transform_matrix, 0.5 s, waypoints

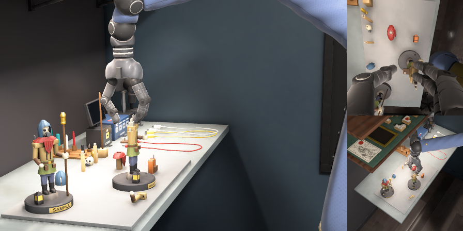R 828 -56 210, -2 1 -100, -95 -31 1, 40, tips 0 -32 177, 15 31 178, -15 29 175. Base. Camera -195 1239 548, 54 -82 -20, -84 -55 -2
matrix: 0.315 -0.949 -0.018 0.828 -0.949 -0.315 0.008 -0.056 -0.013 0.015 -1.000 0.210; gripper: 0.040; thumb: 0.000 -0.032 0.177; index: 0.015 0.031 0.178; middle: -0.015 0.029 0.175
base: 0.000 0.000 0.000

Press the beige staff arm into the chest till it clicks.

matrix: 0.315 -0.949 0.001 0.830 -0.949 -0.315 0.003 -0.055 -0.002 -0.002 -1.000 0.210; gripper: 0.042; thumb: 0.000 -0.033 0.177; middle: -0.015 0.033 0.181
base: 0.000 0.001 0.000
